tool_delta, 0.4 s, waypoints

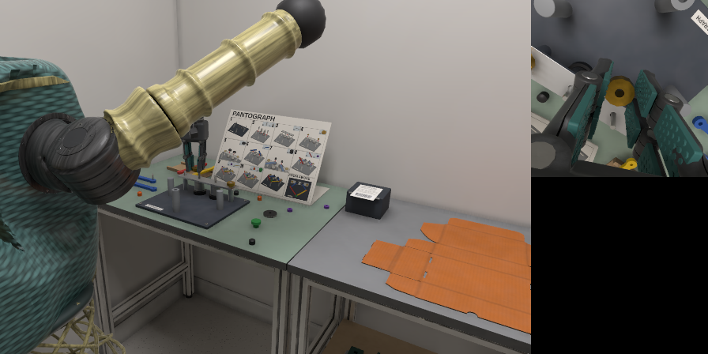R -220 424 1267, 0 100 -1, -99 0 16, 24. Base. Camera 563, 1 34 94, 100 -3 0

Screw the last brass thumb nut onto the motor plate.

R437550488500500427476 B500500500
